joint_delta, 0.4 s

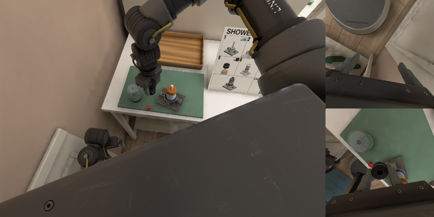R joints 101 12 -118 112 -62 1 -26, 452 -104 919, 1 0 -100, 55 -84 0, 42. L joints -8 2 -13 104 -14 -99 18, 335 186 665, -4 5 -100, 16 99 4, 110. Torso joints 765. Camera 107 -22 1440, 40 -16 -90, -38 -93 0

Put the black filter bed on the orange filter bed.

R562564507584488532348491 L500500500501500500500500
